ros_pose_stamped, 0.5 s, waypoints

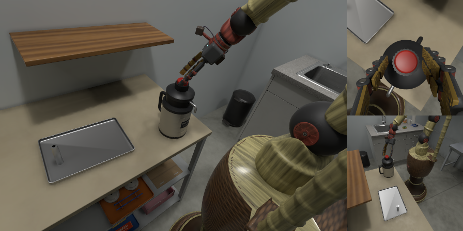R 484 -1 1074, 41 29 -86, 60 -80 2, 65. Base. Camera 37 512 1454, 51 -56 -65, -64 -76 16
pose: {position: {x: 0.4845, y: -0.0008, z: 1.0739}, orientation: {x: -0.915, y: -0.307, z: -0.250, w: 0.075}}
gripper: {position: 0.0655}
base: {forward: 0.0000, left: 0.0000, turn_left: 0.000}

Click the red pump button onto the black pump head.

pose: {position: {x: 0.4848, y: -0.0017, z: 1.0957}, orientation: {x: -0.915, y: -0.306, z: -0.250, w: 0.079}}
gripper: {position: 0.0661}
base: {forward: 0.0003, left: 0.0000, turn_left: 0.000}
